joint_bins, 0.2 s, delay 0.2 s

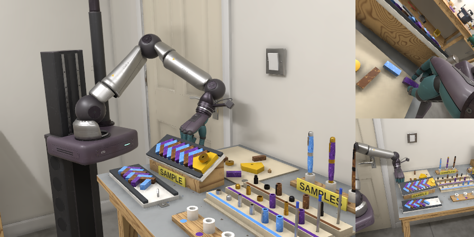R joints -69 50 -57 93 8 76 115, 463 133 889, 0 0 -100, -20 -98 0, 8, tips 15 30 124, 15 63 126, 7 44 74, -10 41 66, -21 39 59. Torso joints 610. Base. Camera 1246 -856 1295, -64 74 -22, 76 65 -4

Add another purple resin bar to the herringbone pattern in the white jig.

129 128 128 128 128 128 128 7 127 126 128 128 128 128 128 128 128 128 128 128 128 128 128 128 128 128 128
